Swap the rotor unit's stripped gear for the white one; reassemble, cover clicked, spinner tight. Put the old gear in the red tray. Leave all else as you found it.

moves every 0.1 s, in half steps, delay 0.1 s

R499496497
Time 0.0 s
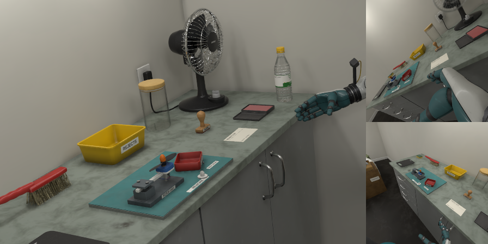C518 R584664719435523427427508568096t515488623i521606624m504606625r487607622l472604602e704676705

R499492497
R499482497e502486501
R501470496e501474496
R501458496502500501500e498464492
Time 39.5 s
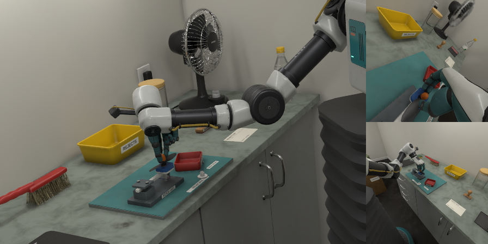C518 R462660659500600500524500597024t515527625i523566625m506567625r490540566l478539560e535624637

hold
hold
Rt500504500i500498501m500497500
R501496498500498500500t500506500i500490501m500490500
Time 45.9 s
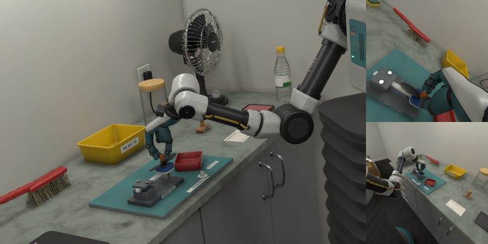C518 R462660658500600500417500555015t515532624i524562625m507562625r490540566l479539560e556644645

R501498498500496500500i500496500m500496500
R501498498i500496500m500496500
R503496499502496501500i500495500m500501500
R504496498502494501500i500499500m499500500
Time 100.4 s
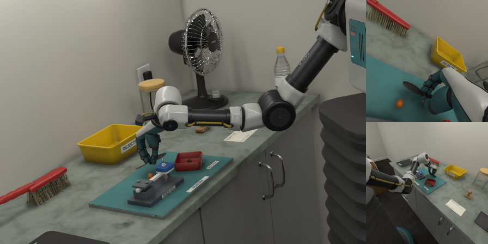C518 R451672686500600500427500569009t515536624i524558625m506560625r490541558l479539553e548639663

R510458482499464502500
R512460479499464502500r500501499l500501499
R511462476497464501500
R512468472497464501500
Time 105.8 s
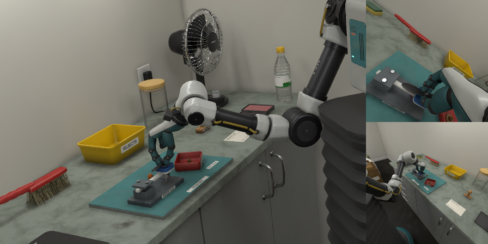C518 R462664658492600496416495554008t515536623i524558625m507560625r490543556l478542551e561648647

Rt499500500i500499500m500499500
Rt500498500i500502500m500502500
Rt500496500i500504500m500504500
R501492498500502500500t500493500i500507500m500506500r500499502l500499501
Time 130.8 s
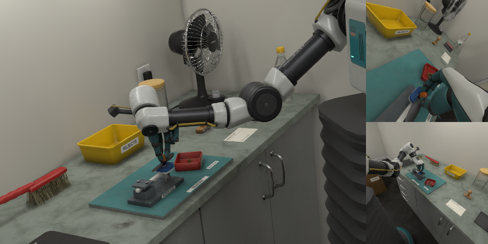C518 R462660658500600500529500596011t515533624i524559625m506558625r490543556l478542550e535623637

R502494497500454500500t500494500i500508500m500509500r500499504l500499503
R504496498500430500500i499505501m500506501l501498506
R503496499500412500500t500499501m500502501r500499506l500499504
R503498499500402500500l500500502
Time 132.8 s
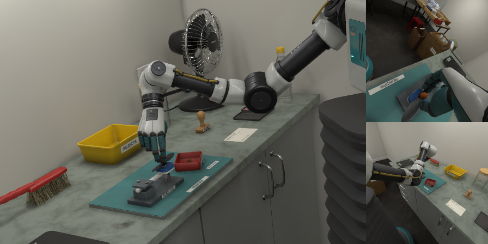C518 R462660658500600500497500400024t515527625i523567626m507567626r490540566l478539559e538627674

R504494498500438500500
R506494499500462500500
hold
hold
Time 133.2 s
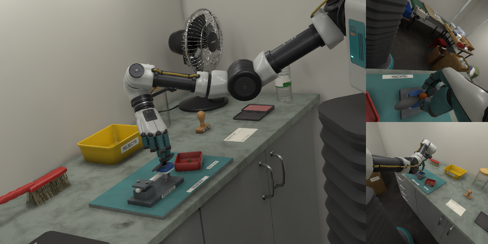C518 R462660658500600500534500406024t515527625i523567626m507567626r490540566l478539559e528614666

hold
hold
hold
R502498497t500506500i500494500m500494500
R504498498500502500500
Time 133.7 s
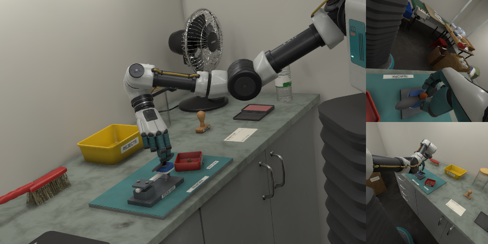C518 R462660658500600500534500406024t515527625i523567626m507567626r490540566l478539559e528614666

R504498498500504500500t500506500i500493500m500494500
R503498499500504500500t500501499i500494499m500494499
R504496498500504500500t501508497i500496498m500497498
R504496498500506500500t502517494i499494497m499494497r500500497l501501498
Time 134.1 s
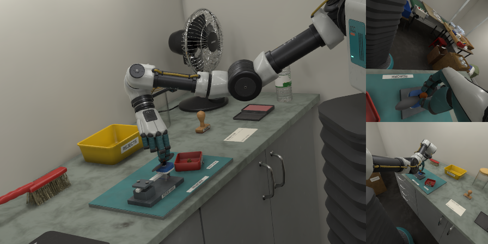C518 R462660658500600500532500405012t515532625i523559626m507559626r490540566l478539559e528615667

R504496498500524500500t503524491i498491496m499492495
R502496497500546500500t503524491m499492496r500500497l501501497
R503496495500566500500t503526490i498489496m500491496r500500497
R505496496502582501500l501500498
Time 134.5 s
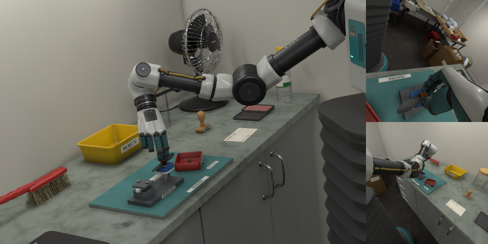C518 R462660659501600500514500401007t515535624i523558624m506557623r490540563l479540557e532621670

R503496495500592500500t503526489i498488495m500490495r500500497l500500498
R503496495499596502500t503525490l500500498
R504498493499598502500t503524490i498489496m499490495r500501497l500500498
R504496493500598500500t503523490i498490496r500501497l500501498
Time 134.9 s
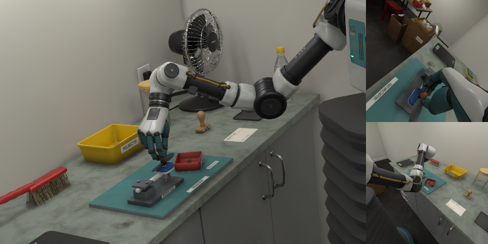C518 R462660659500600500450500414007t515535624i524557624m506557624r490540560l479540555e547635677

R502496494500600500500t504522491i498491497m499491495l500501498
R501498496502600501500t505521492r500501498l500501498
R501498496502600501500i498492497
R501498496500600500500t504520492m500491496r500501499l500501499
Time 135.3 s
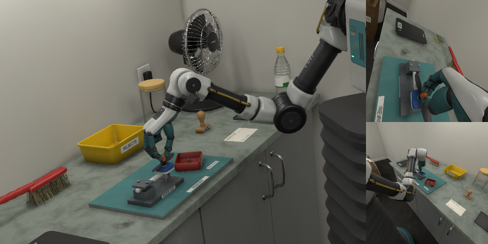C518 R462660658500600500404500470007t514535624i523557625m506557624r490541557l478541552e557645667

R501498496501600498500r500501499
R502498497501600498500
R502498497503600499500
R502498497504598498500
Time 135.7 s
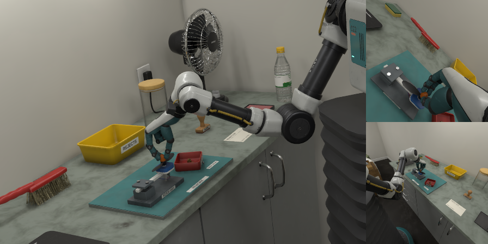C518 R462660658500600499410500544007t514536624i523557625m506558624r490542556l478542551e557645648

R501498498501600498500
R501498498501600498500
R502498497501598498500
R502498497501600498500
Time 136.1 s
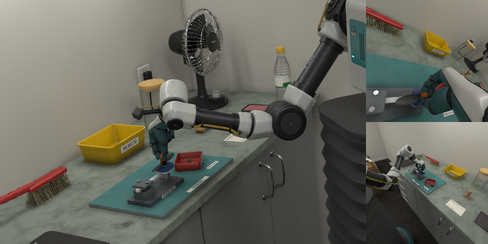C518 R462660658499600499463500593007t514536624i523558625m506558624r490543556l478542551e548637638

R504498498501584498500
R504496498501564498500t504520492i498490496m500490495
R504496498499538497500
Rt503518493
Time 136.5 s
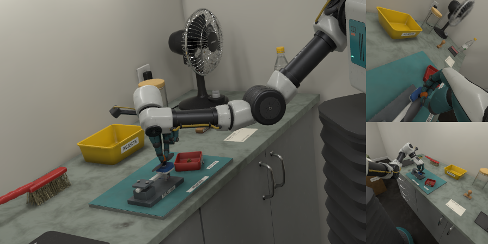C518 R462660658499600500524500597007t515536624i523558625m506558624r490543556l478542551e536624637

Rt502513496i499493498m499493497
hold
hold
Rt500506498i499497499m501498499
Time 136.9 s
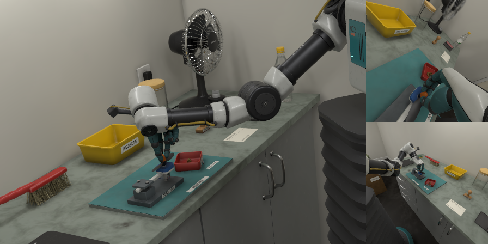C518 R462660658500600500530500595007t515535624i524558625m506557624r490543556l478542551e534622637

R504498498500498500500t500499500i499500500m501501500
R504496498500496500500t500497500i500503500m501504500
R502496497500494500500t500496500i500504500m500505500
R501496498500480500500t499493500i500507500m500508501r500500503l501498502
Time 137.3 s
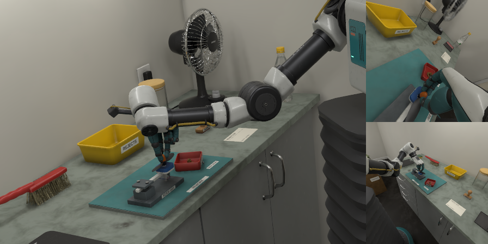C518 R462660658500600500529500596011t516533624i523560625m506559624r490543556l478542551e534622637

R503496499499460502500t500495500i500507500r500499504l500499503
R503496499501434503500i500504500r500498507l501498506
R503496499502412501500t500499500l500500504
R504496498500404500500r500500504l500500502
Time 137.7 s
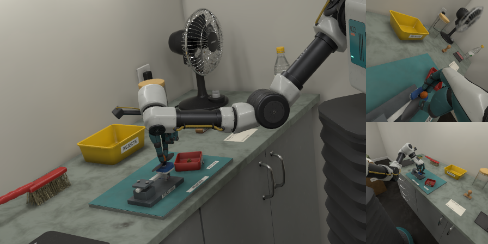C518 R462660658500600499499501600024t515528624i524567625m506566625r490541560l478540554e541630637

R504496498500400500500r500500502l500500502
R501496498502400501500r500500502
R501496498502402501500
R501496498500402500500r500500502l500500501
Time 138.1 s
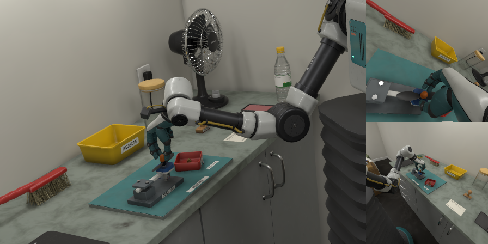C518 R462660658500600500432500573024t515527624i524567625m506567625r490541564l478540558e553642641

R503498499500402500500
R503498499499400502500
R501496498497400501500l501499501
R504496498498400499500
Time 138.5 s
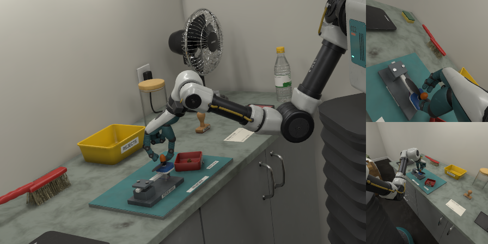C518 R462660658500600501400500508024t515527624i524567625m506567625r490541566l478540559e558646656

R504494498498400499500
R501496498498400499500
R500496500498400499500
R503496499498400499500
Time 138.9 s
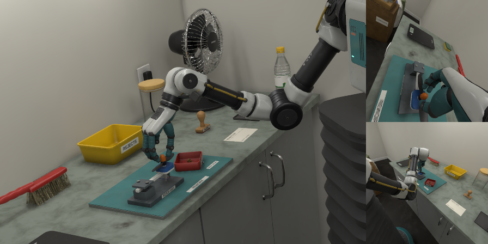C518 R462660658500600501422500438024t515527624i524567625m506567625r490541566l479539560e553641673

R503496499498402499500
R503494499498404499500
R501494498498408499500
R501494498500420500500
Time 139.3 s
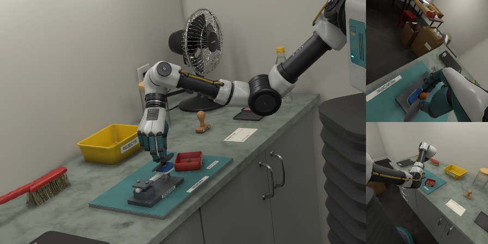C518 R462660658500600500485500401024t515527624i524567625m506567625r490541566l479539560e539628674

R504494498500434500500
R506496499500458500500
R504494498500482500500
hold
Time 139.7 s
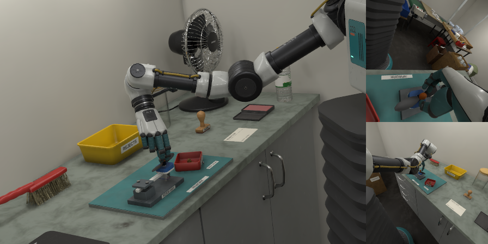C518 R462660658500600499533499406024t515527624i524567625m506567625r490541566l479539560e528614667

hold
hold
hold
R504498498500502500500t500506500i500493500m500493500
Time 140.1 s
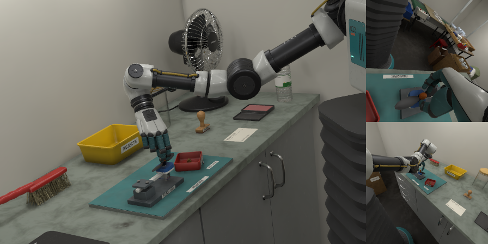C518 R462660658500600500534500406024t515527624i524567625m506567625r490541566l479539560e527614666

R504498498500504500500t500503500i500499500m500498500
Rt501512497i499494498m500494498r500500498l500500498
R504496498502504501500t500499500i500495500m500495500r500499500l500501500
R504498498i500497500m500496500l500500501
